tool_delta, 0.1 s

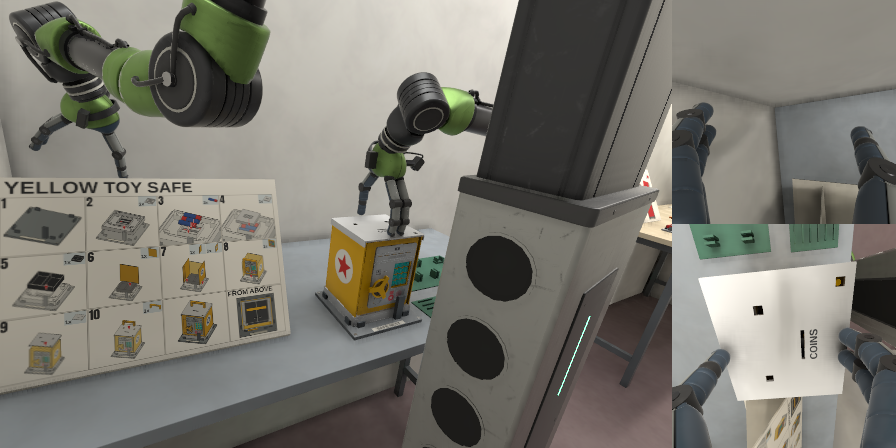R 108 202 662, 0 100 0, 48 0 -88, 105, tips 0 -62 146, 12 60 147, -12 60 147. L -501 150 697, -46 84 30, 88 38 28, 126, tips 0 75 145, 12 -74 147, -12 -74 147. Base. Camera 410, 3 32 95, 99 -11 0

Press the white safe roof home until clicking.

R500500502500500500482t500511500i500490500m500490500 L500500500 B500500500
